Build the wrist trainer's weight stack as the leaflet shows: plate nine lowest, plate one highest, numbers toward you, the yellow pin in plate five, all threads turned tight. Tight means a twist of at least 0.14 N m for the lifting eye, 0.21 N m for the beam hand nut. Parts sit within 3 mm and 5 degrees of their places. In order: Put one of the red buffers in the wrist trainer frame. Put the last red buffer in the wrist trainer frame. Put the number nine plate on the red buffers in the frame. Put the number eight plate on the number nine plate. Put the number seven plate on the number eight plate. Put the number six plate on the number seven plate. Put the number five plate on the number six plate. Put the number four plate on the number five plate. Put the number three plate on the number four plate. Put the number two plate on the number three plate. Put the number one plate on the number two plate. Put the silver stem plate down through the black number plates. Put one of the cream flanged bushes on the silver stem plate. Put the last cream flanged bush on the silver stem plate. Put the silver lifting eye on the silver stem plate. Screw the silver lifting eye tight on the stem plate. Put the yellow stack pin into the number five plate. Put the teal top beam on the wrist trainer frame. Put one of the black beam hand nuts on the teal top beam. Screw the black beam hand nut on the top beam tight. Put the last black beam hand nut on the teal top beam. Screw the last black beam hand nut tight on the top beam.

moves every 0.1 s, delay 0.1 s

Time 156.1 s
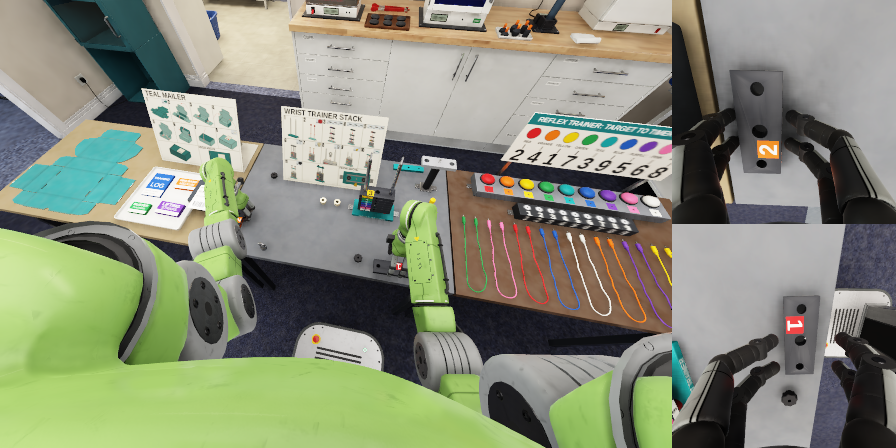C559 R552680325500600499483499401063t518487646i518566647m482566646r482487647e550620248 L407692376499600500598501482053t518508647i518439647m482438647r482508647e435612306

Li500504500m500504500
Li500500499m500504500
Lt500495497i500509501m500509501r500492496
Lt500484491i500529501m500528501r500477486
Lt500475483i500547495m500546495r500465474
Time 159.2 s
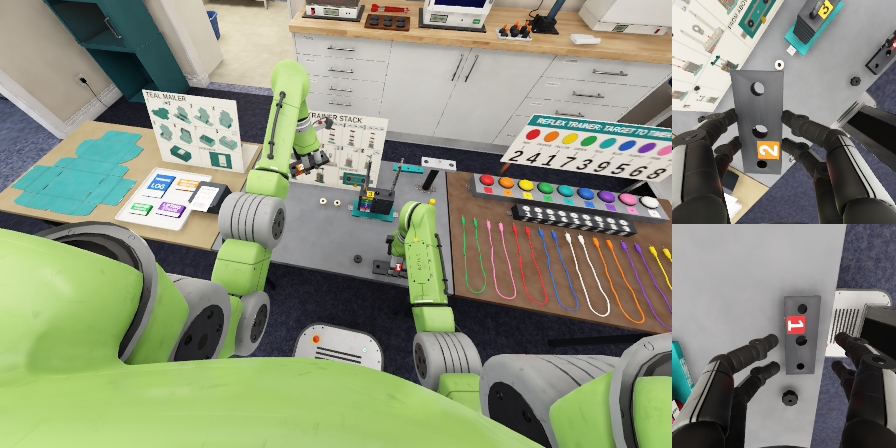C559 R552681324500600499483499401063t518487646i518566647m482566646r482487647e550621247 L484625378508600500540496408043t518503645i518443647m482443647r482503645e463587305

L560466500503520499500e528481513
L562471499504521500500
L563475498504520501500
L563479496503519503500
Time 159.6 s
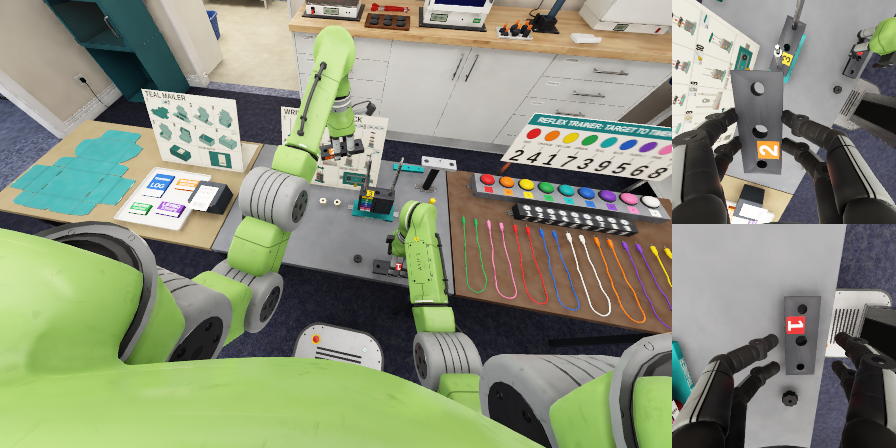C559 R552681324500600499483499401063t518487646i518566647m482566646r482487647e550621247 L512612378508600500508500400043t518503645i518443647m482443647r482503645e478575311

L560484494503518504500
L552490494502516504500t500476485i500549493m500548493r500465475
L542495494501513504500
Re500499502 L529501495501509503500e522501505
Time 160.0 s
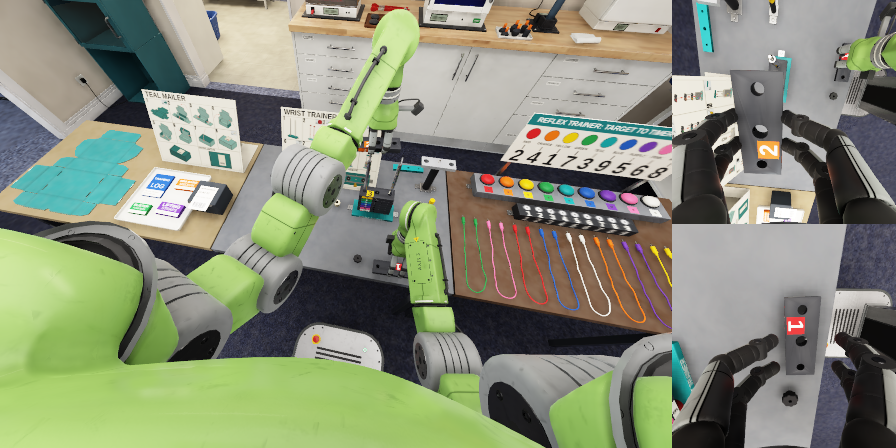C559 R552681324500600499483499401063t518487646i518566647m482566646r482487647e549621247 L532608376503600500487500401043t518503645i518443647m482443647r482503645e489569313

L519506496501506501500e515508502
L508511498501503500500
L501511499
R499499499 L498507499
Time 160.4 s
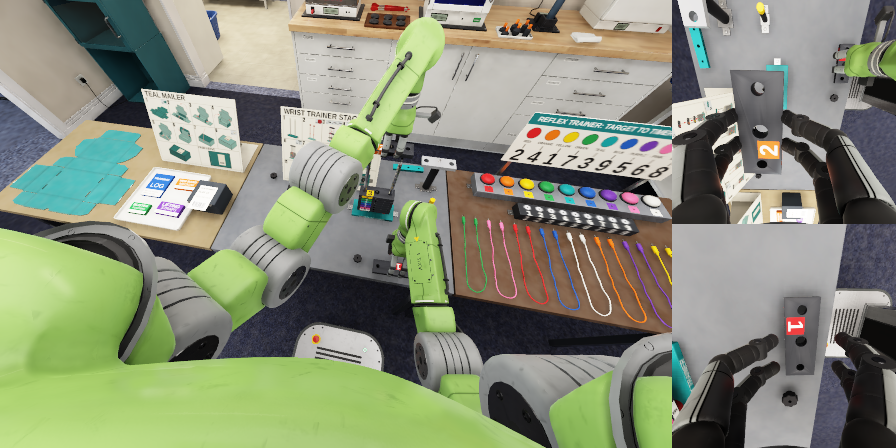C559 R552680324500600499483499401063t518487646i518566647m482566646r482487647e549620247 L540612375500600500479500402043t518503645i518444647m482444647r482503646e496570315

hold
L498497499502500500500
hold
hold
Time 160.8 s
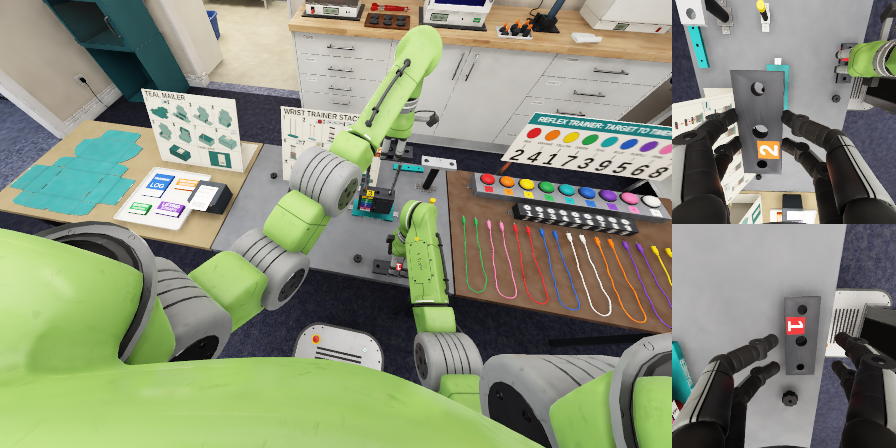C559 R552680324500600499483499401063t518487646i518566647m482566646r482487647e550620247 L540613375500600501479501402043t518503645i518444647m482444647r482503646e496572315

hold
hold
L498497498t500477486i500548493m500547493r500466475
L497497498
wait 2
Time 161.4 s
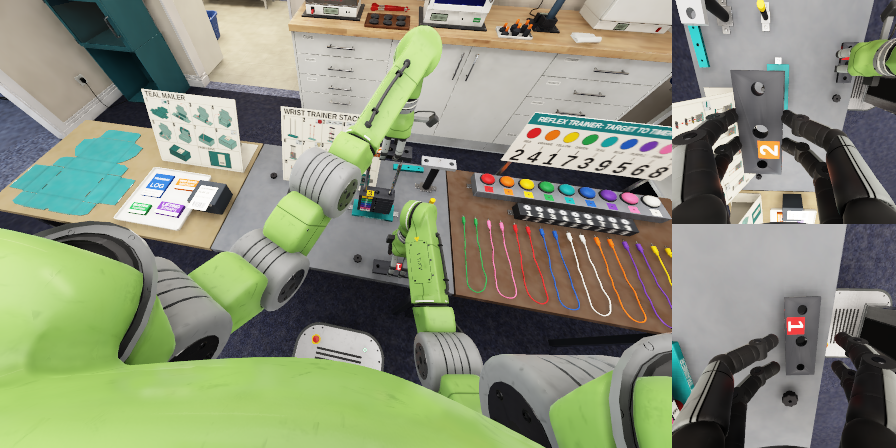C559 R552680324500600499483499401063t518487646i518566647m482566646r482487647e550620247 L539613375500600501480501402043t518503645i518444647m482444647r482503646e495572314

hold
L497502498501500499500
L496507498501499499500
L497512498
L498511499
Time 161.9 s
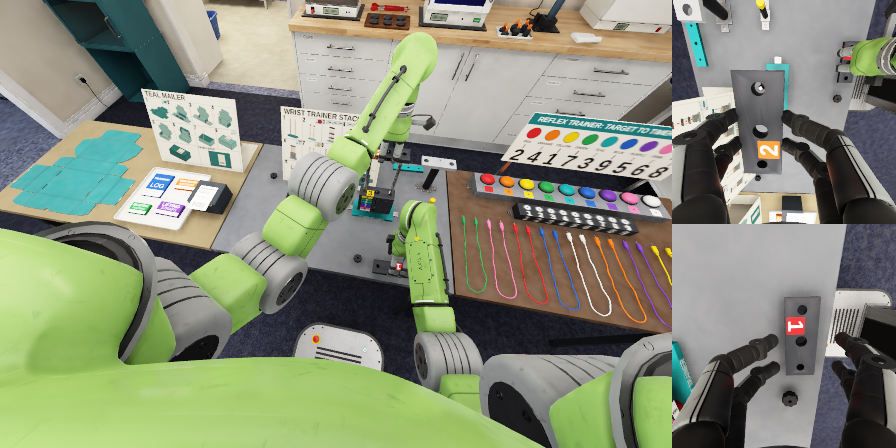C559 R552680324500600499483499401063t518487646i518566647m482566646r482487647e550620247 L538616375500600501480501402043t518503645i518444647m482444647r482503646e495574314

L499510499
L499507499
L499503498
hold
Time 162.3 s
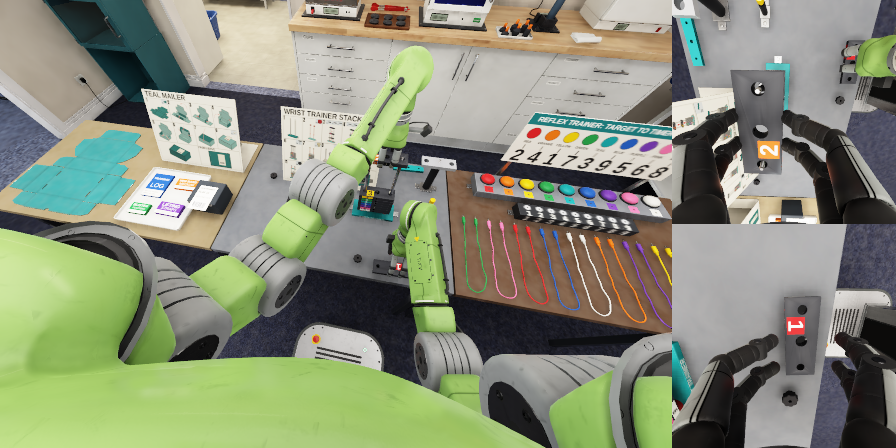C559 R552680324500600499483499401063t518487646i518566647m482566646r482487647e550620247 L538621375500600501480501402043t518503645i518444647m482444647r482503646e494578313

hold
hold
L498501499
L497506499502501500500
L497513498t500477486i500547493r500466476
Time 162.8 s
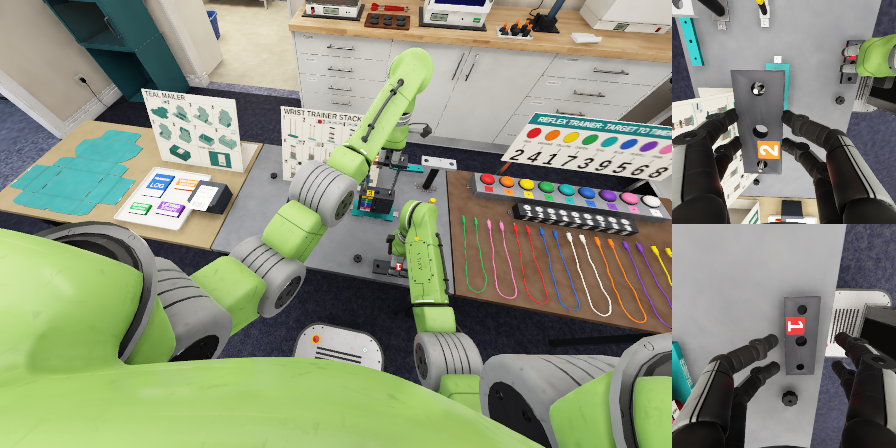C559 R552680324500600499483499401063t518487646i518566647m482566646r482487647e550620247 L538622375501600501480501402043t518503645i518444647m482444647r482503646e494579314

L499518498
L499529498
L499539499
L499548499
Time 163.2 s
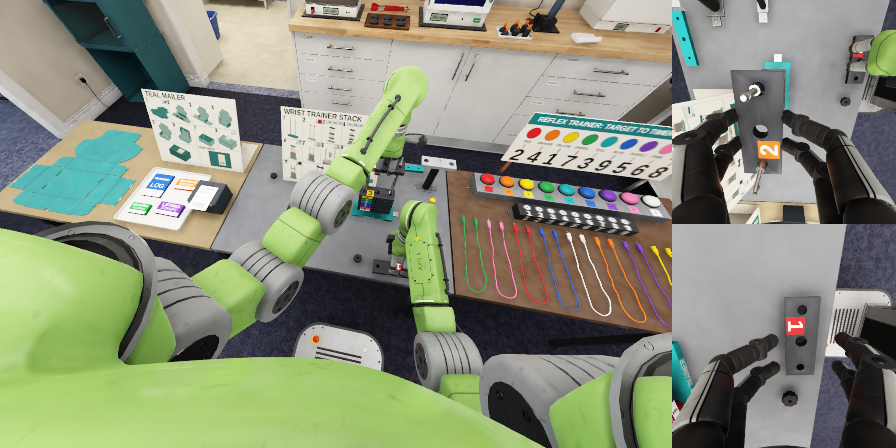C559 R552680324500600499483499401063t518487646i518566647m482566646r482487647e550620247 L538633375500600502479502402043t518503646i518444647m482444647r482503646e493588312

L499549499
L498543498501500499500
L498534498
L499523499
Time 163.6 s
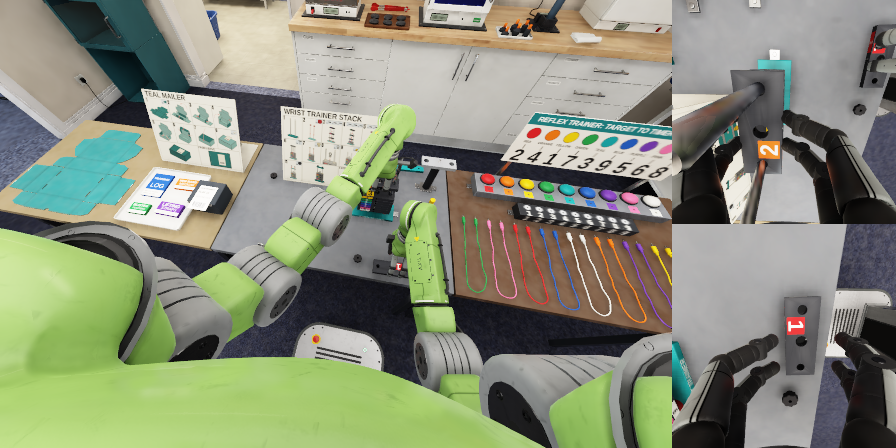C559 R552680324500600499483499401063t518487646i518566647m482566646r482487647e550620247 L538651375500600501479501402043t518503646i518444647m482444647r482503646e493596311

L499517499
L499510499
L499506499
L499502499
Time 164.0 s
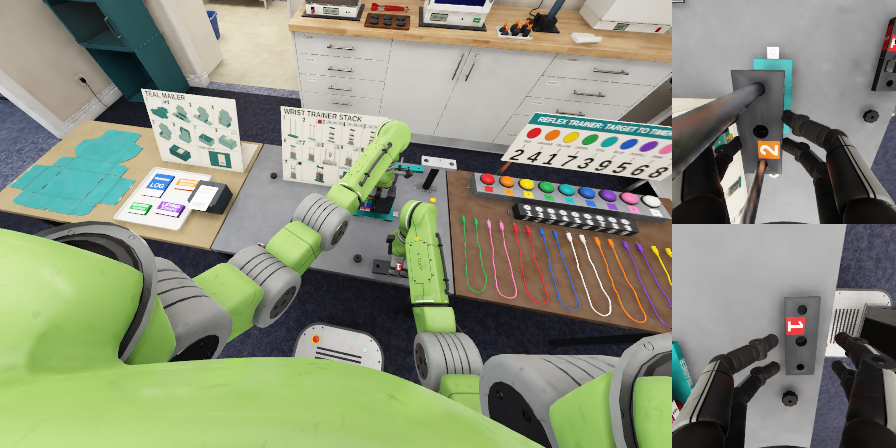C559 R552680324500600499483499401063t518487646i518566647m482566646r482487647e550620247 L538660375501600502480502402043t518503646i518444647m482444647r482503646e492600311

Le501503502
hold
hold
hold
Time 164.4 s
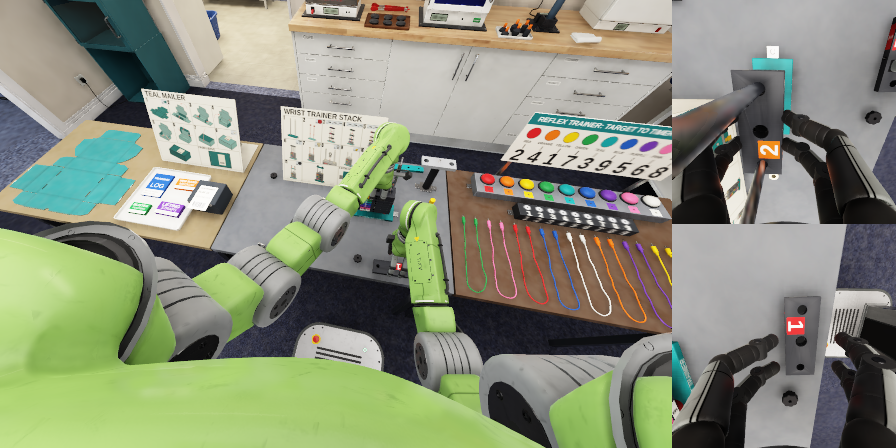C559 R552680324500600499483499401063t518487646i518566647m482566646r482487647e550620247 L538661375501600502479502402043t518503646i518444647m482444647r482503646e492601311

hold
hold
L499496499
hold
Lt500478487m500545494r500466477
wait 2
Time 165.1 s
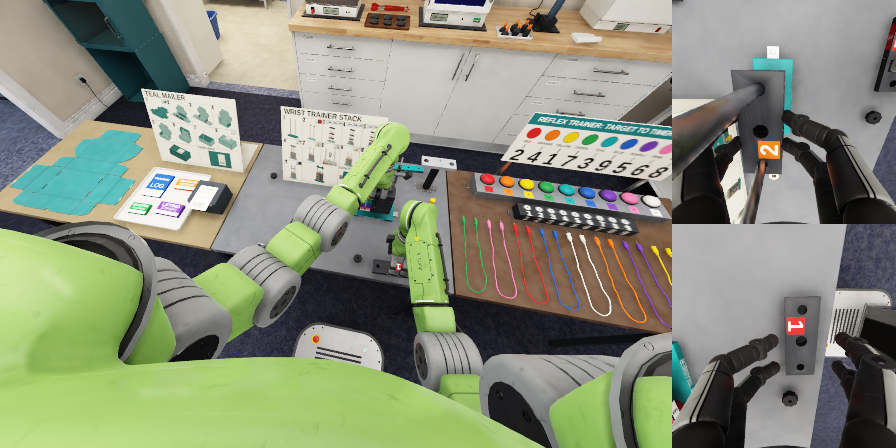C559 R552680324500600499483499401063t518487646i518566647m482566646r482487647e550620247 L538661375501600502480502402043t518503646i518444647m482444647r482503646e492600311

Lt500509500i500493500m500493500r500507501
Lt500513500r500509501
Lt500512499i500492500m500492500
L499501498t500505500i500492499m500492499r500509501
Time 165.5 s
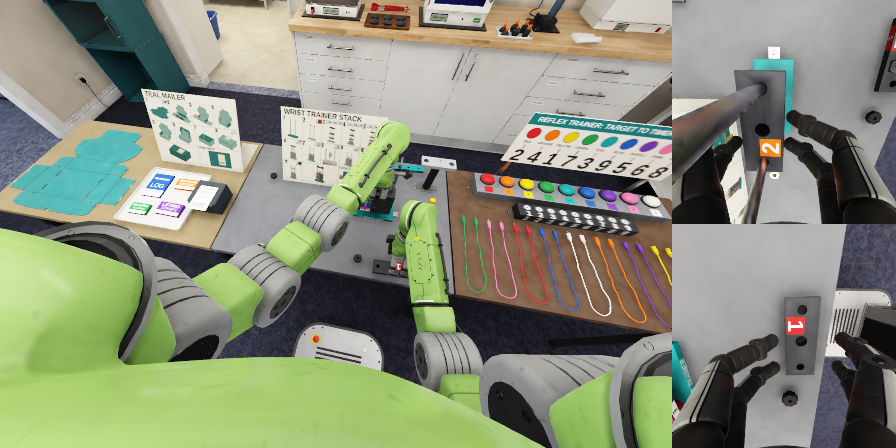C559 R552680324500600499483499401063t518487646i518566647m482566646r482487647e550620247 L538660376501600503480503402060t518515646i518438647m482438647r482511647e492600311

L499502498t500498500m500495499r500503500
Lt500497502i500498500m500498500
Lt500498501r500498499
hold
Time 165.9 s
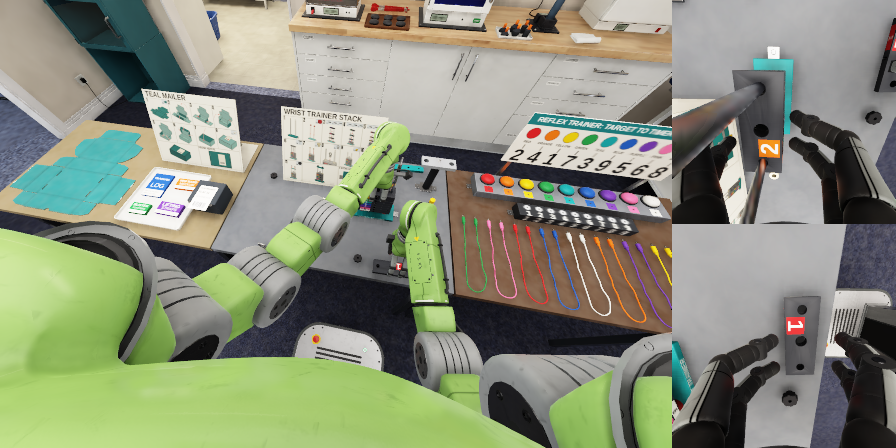C559 R552680324500600499483499401063t518487646i518566647m482566646r482487647e550620248 L538661375501600502480503402063t518513647i518434647m482434647r482513647e492601311

Lm500501500r500499500
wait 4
L499500499
hold
hold
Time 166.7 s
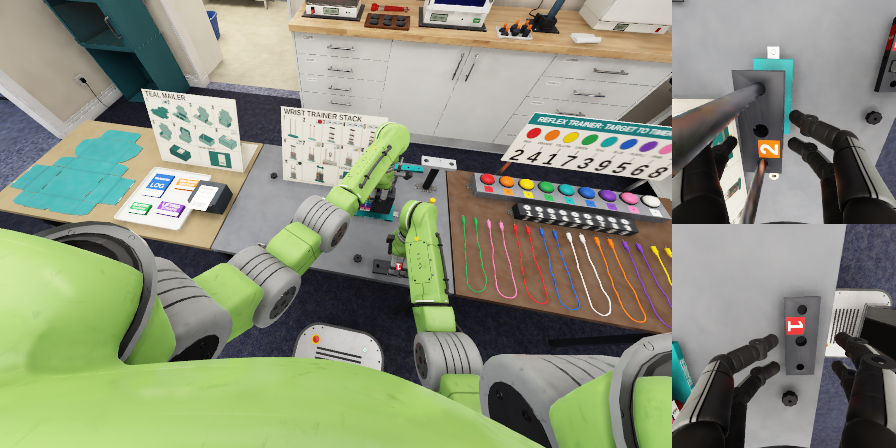C559 R552680325500600499483499401063t518487646i518566647m482566646r482487647e550620248 L538661375501600502480503402063t518513646i518434647m482435647r482513647e492601311

hold
R499505499 L499490499
R499511500 L499481498
R499514500 L498479493
R499512500e500502502 L496484484499500500500e497504492
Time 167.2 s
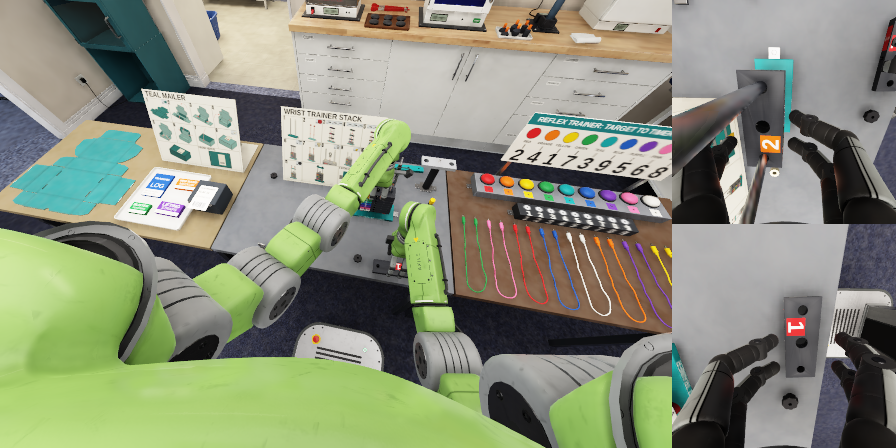C559 R552683325500600499483499401063t518487646i518566647m482566646r482487647e550621248 L538656375501600503480503402063t518513646i518434647m482435647r482513647e492599310

R498507499e500502502 L494486473e494510484
L492487466e491513478
R499499499 L489491464500499499500
L486495469500499497500
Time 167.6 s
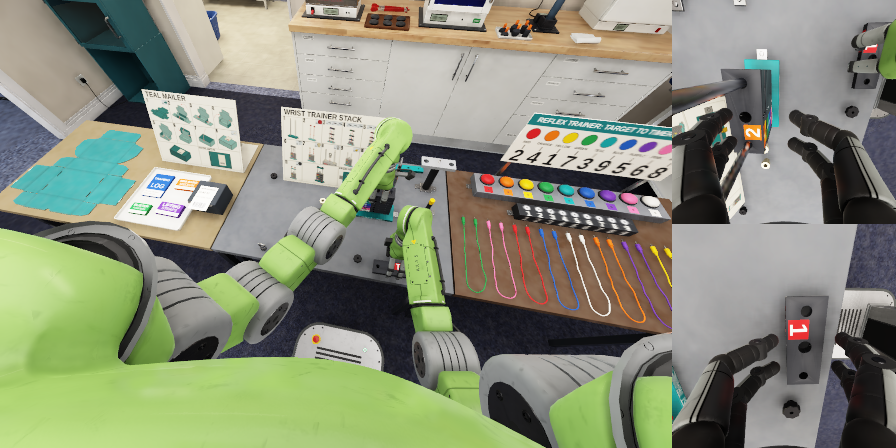C559 R551687325500600499483499401063t518487646i518566647m482566646r482487647e550623248 L536652366501600503479503402063t518513646i518434647m482435647r482513647e489604304

L479501479500498493500
L472505488501496490500
L462510499501495486500
L454513509500494482500
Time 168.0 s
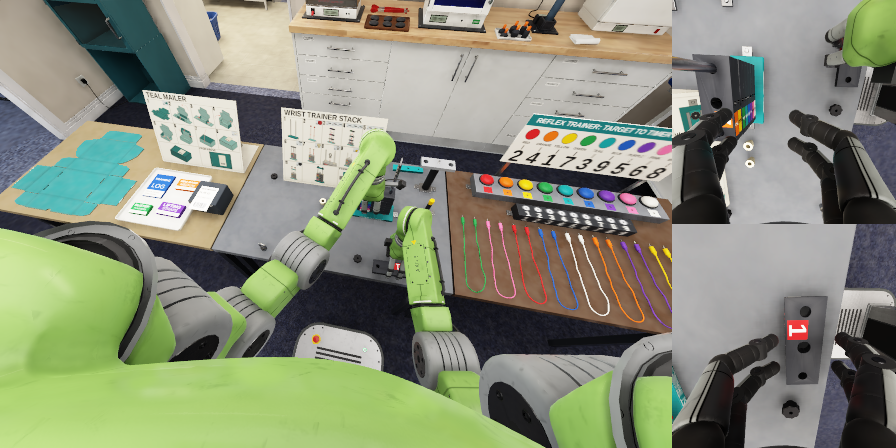C559 R552687325499600499483499401063t518487646i518566647m482566646r482487647e550623248 L528652358510599505483506402063t518513646i518434647m482435647r482513647e479612294

L447518519499493478500
L444523526499493475500
L444527531499493474500
L446529533499493473500
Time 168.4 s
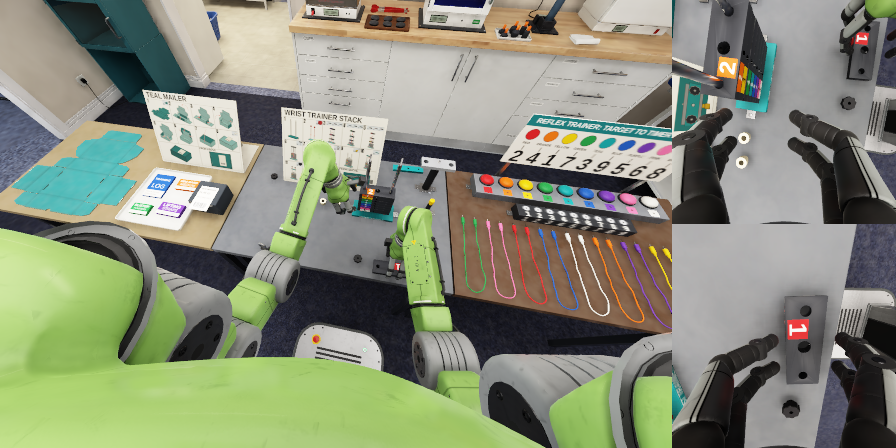C559 R552687325500600499483499401063t518487646i518566647m482566646r482487647e550623248 L509659365539592506494509401063t518513646i518434647m482435647r482513647e463621290

L449529533498493474500
L452527530498494476500
L459523526498495480500
L468519521498497484500e478495528
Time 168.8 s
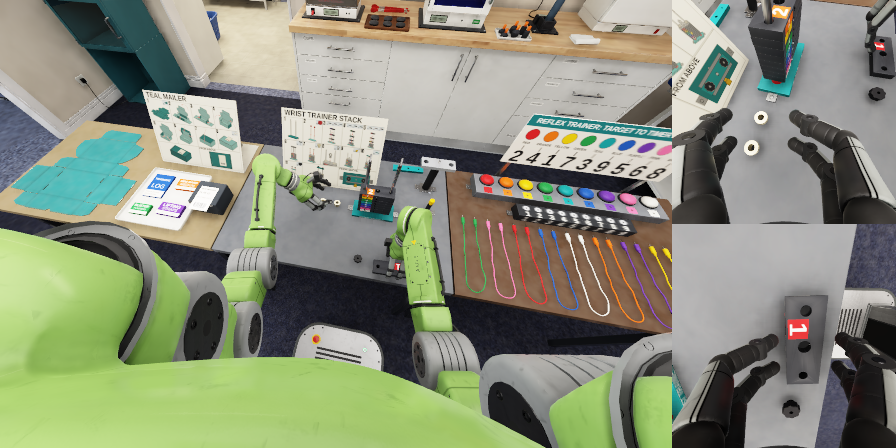C559 R552687325500600499483499401063t518487646i518566647m482566646r482487647e550623248 L489670378569572507506504400063t518513646i518434647m482435647r482513647e451624297

L478513515499498489500
L485508509499498493500
L493502504500499497500
L498501500500499499500
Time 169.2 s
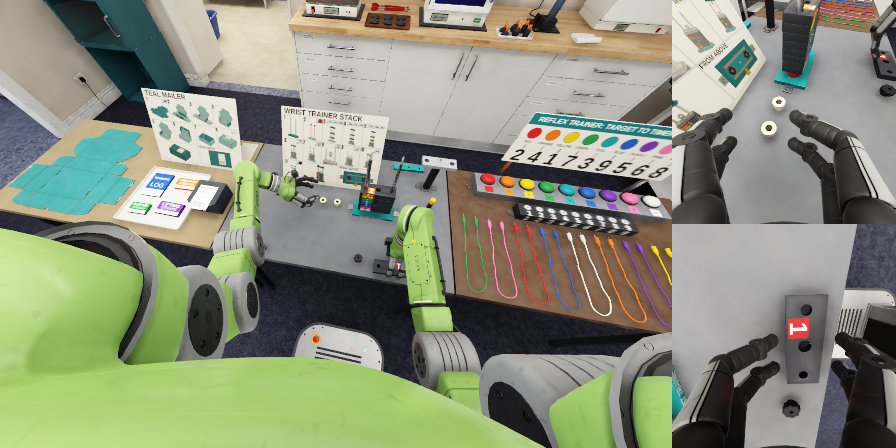C559 R552685325500600499483499401063t518487646i518566647m482566646r482487647e550622248 L479675386581558508510500400063t518513646i518434647m482435647r482513647e443620306

hold
hold
hold
hold
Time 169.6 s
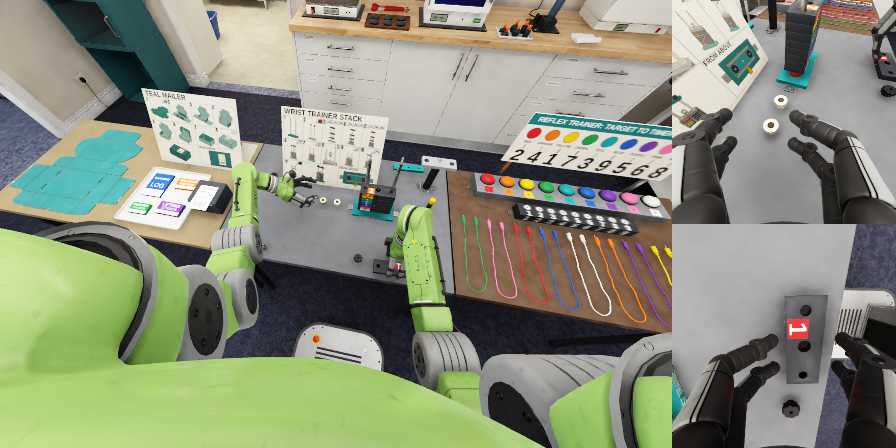C559 R552686325500600499483499401063t518487646i518566647m482566646r482487647e550622248 L478675386582557509511500401063t518513646i518434647m482435647r482513647e443620307

L502499499
hold
L502499499
hold
hold
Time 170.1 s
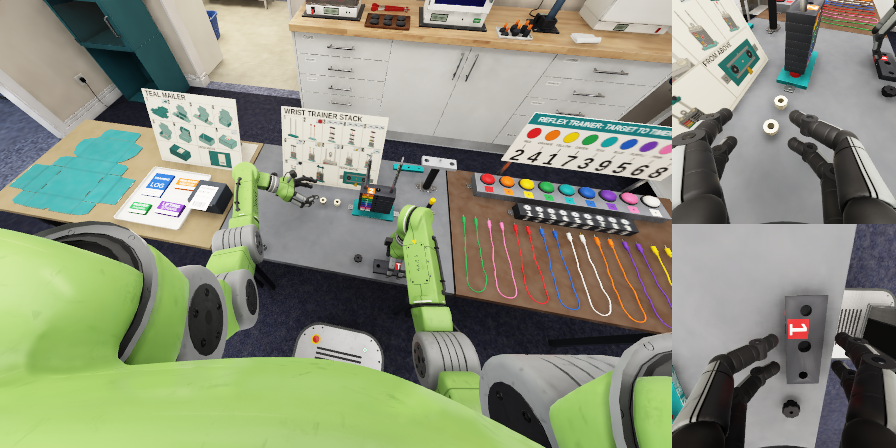C559 R552686325500600499483499401063t518487646i518566647m482566646r482487647e550622248 L479675386581557509511500401063t518513646i518434647m482435647r482513647e443620307

hold
R500506499
R500512498
R499513498
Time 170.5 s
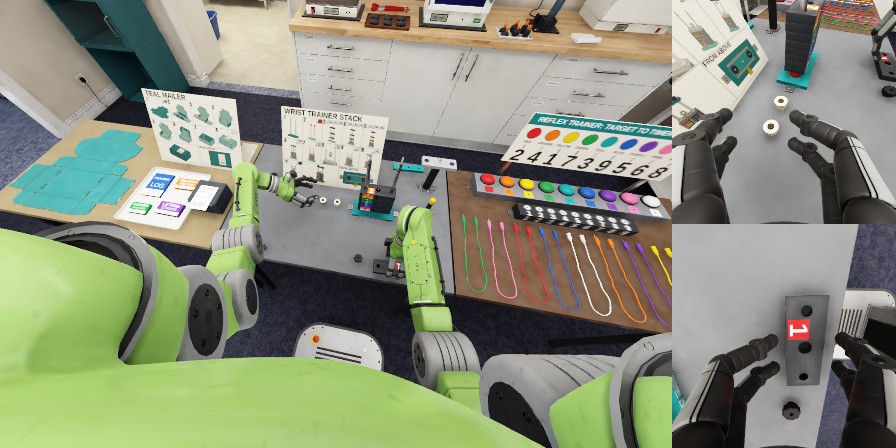C559 R552688325500600499483499401063t518487646i518566647m482566646r482487647e550623248 L479675386581557509511500401063t518513646i518434647m482435647r482513647e443620307

R500510499500499500500
R500508499
R500507498
hold
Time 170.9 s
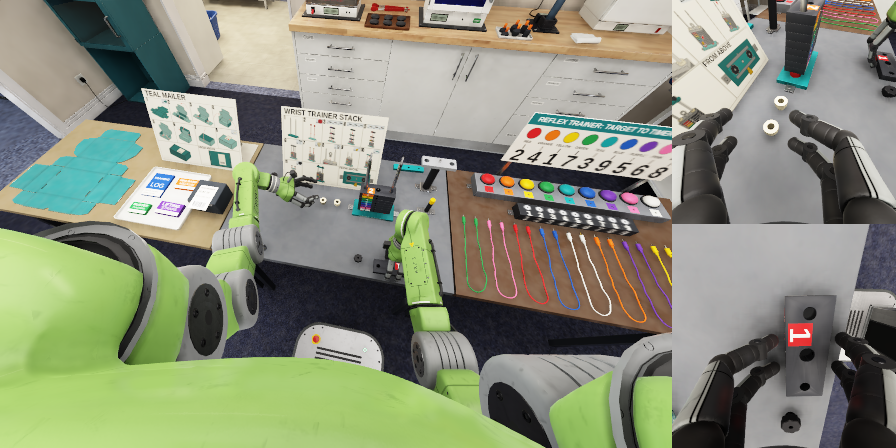C559 R552692325500600499484499401063t518487646i518566647m482566646r482487647e550624248 L479675386581557509511500401063t518513646i518434647m482435647r482513647e443620307

hold
Rt500502500i500498499m500496500r500502500
Rt500504500i500496499m500494500r500505500
Rt500504500i500496499m500494500
Rt500504500i500495500m500494500r500505500
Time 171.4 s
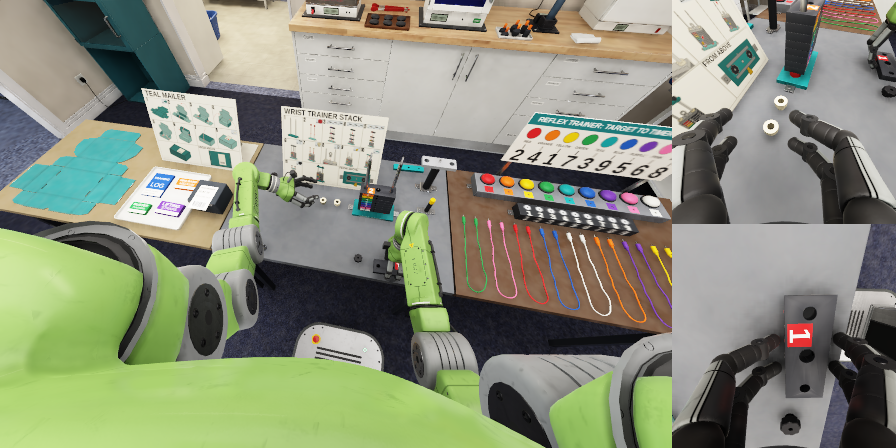C559 R552692325500600499484499401057t518490646i518562646m482561646r482490646e550624248 L479675386581557509511500401063t518513646i518434647m482435647r482513647e443620307

Rt500504500i500494500m500494500r500504500
Rt500504500i500494500m500494500r500504500
Rt500503500i500494500m500499500r500500501
Rt500505497i500489501m500488501r500508496
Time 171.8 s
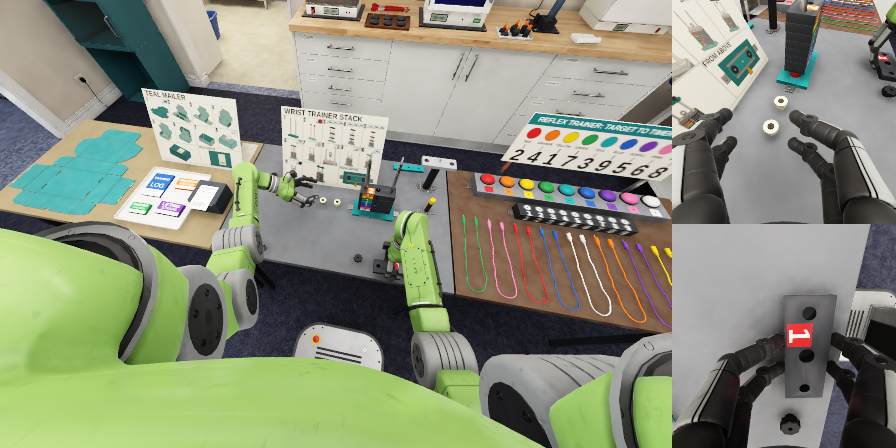C559 R552692325500600499484499401048t518494647i518557646m482557646r482494647e550624248 L479675386581557509511500401063t518513646i518434647m482435647r482513647e443620307

Rt500515491i500470500m500469500r500524486
Rt500524484i500453494m500452493r500536474
Rt500526483i500449492m500449491r500538471
Ri500450492
Rr500537472
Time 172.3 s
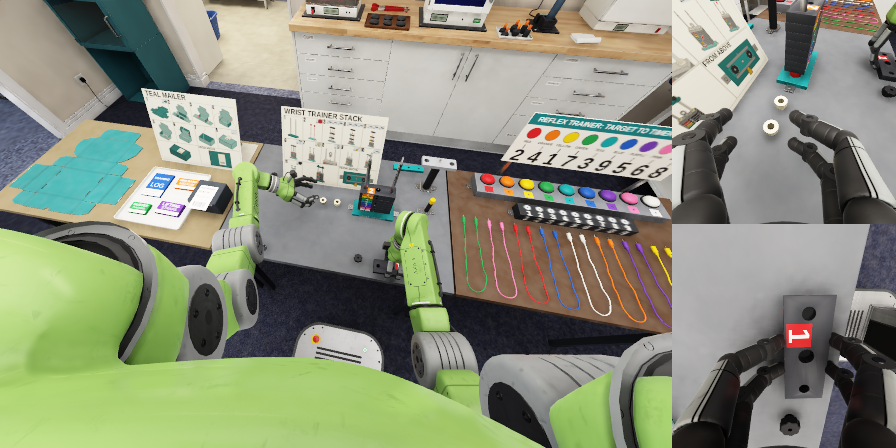C559 R551692324500600499484498401043t518496645i518555646m482555646r482495646e550624248 L479675386581557509511500401063t518513646i518434647m482435647r482513647e443620307

hold
R501498500t500525484
R501492500
R501483500
R500471500
R499462500500502500500
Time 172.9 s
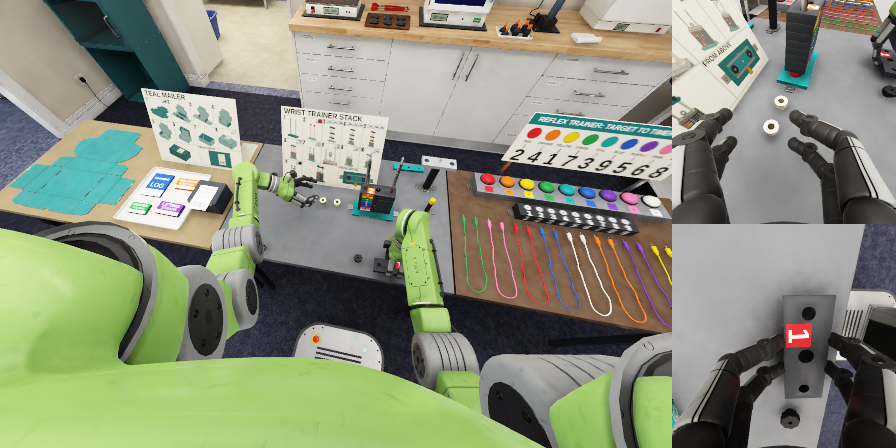C559 R552689324500600499484499401043t518495645i518555647m482554646r482495646e550624247 L479675386581557509511500401063t518513646i518434647m482435647r482513647e443620307

R498461502500506500500
R497464505501512501500
R495467509501520501500
R493467513501527501500
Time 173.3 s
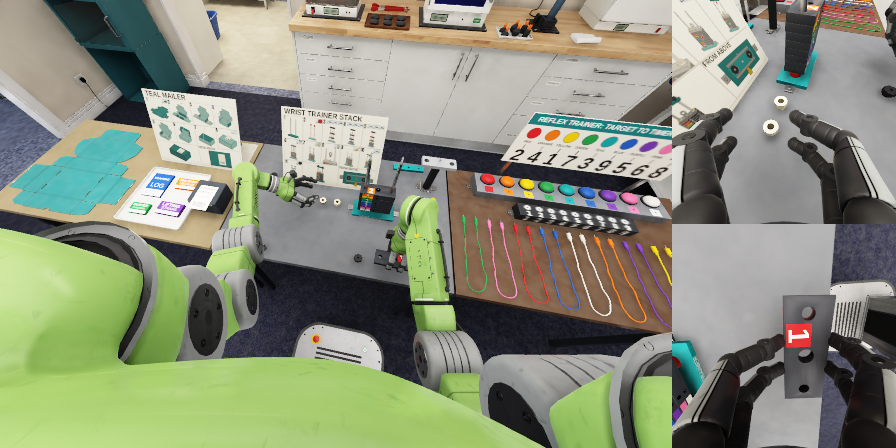C559 R551674326499600501472501404043t518495645i518555647m482554646r482495646e550620248 L479675386581557509511500401063t518513646i518434647m482435647r482513647e443620307

R491468515501531502500e499489518
R491469516501533503500
R491470516501533503500
R491471515501533503500
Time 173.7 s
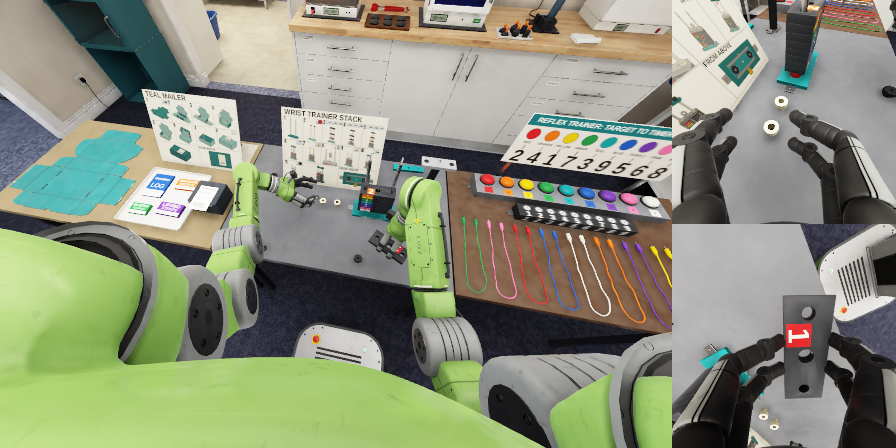C559 R547663333497600504433501426043t518495645i518555647m482554646r482495646e550617254 L479676386581557509511500401063t518513646i518434647m482435647r482513647e443620307

R491470515502533503500
R492470515502533503500
R492471515501533504500
R491472515501533505500
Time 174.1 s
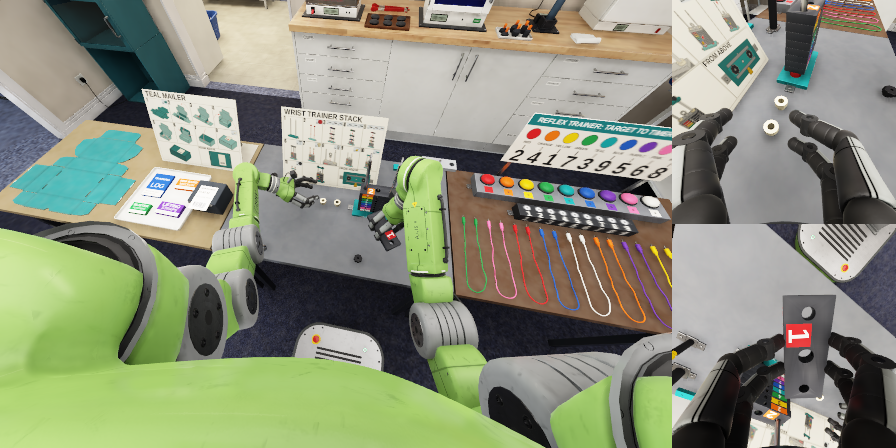C559 R544651340497600508406499465043t518495645i518555647m482554646r482495646e549615261 L479676386581557509511500401063t518513646i518434647m482435647r482513647e443620307

R491472515501533505500
R492472515500533505500e497483518 Le500500502
R492472515499533505500t500524485i500452492m500451491r500537473e497475518 Le500501502
R493471515498533504500e497472518 Le500501502
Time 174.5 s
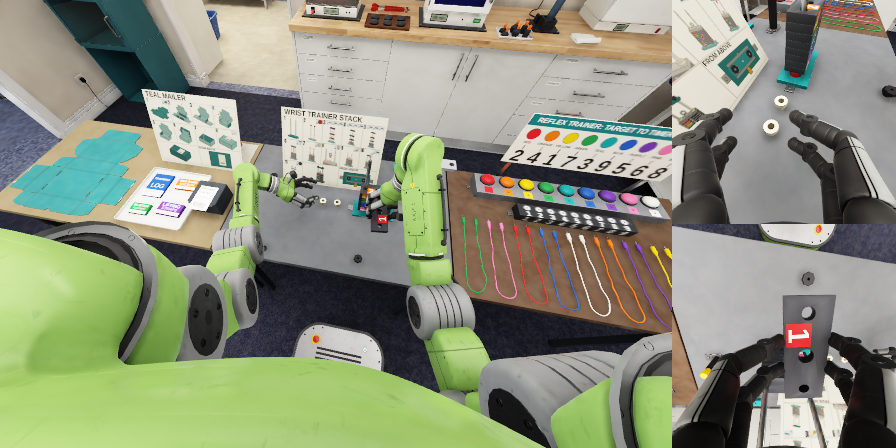C559 R540641347495599510401493512043t518495645i518555647m482554646r482495646e548611268 L479676386581557509511500401063t518513646i518434647m482435647r482513647e443621307

R493471514497533504500e497473520 Le500501502
R493470514497533504500e496474521 Le500501502
R493470514497533503500e496476521 Le500501502
R493469514498533502500e495474521 Le500501502
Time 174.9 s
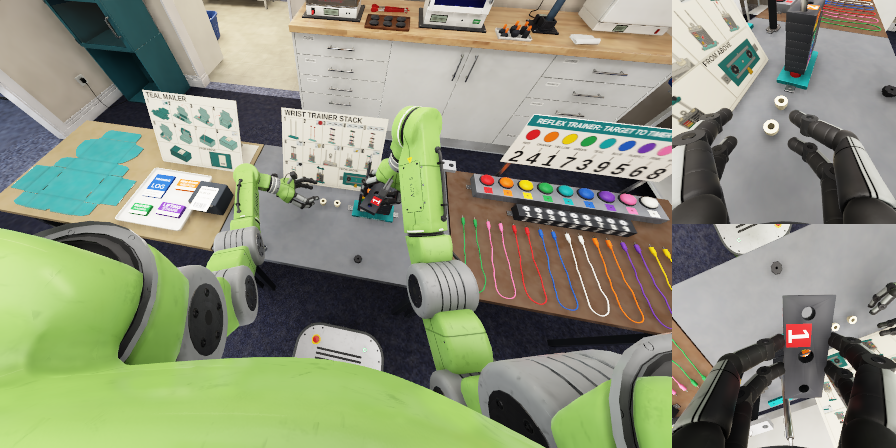C559 R537631353495600508418491557043t518495645i518555647m482554646r482495646e547600276 L479677386581557509511500401063t518513646i518434647m482435647r482513647e443622307

R494468514499533502500e495473519 Le500501502
R494467515500533502500
R497468517500533501500
R499471519499533501500
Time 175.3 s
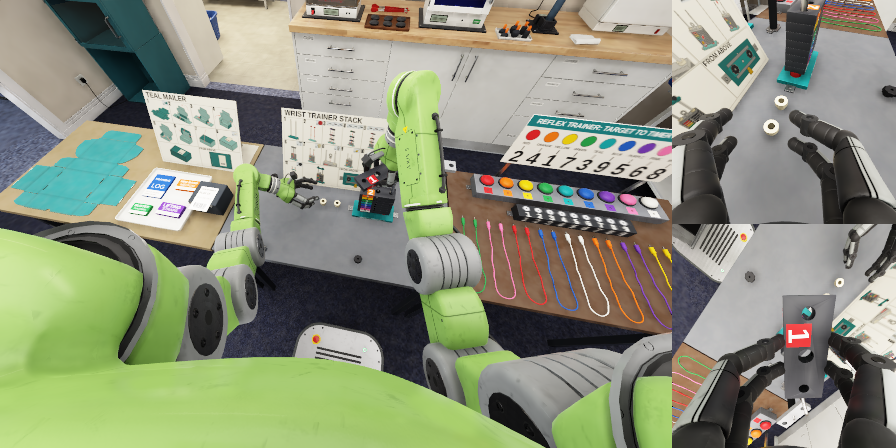C559 R534618361497600507459492591043t518495645i518555647m482554646r482495646e544588286 L479677386581557509511500401063t518513646i518434647m482435647r482513647e443623306

R504475521499533501500
R508479523498532500500
R511486522498528500500
R511491519498523500500
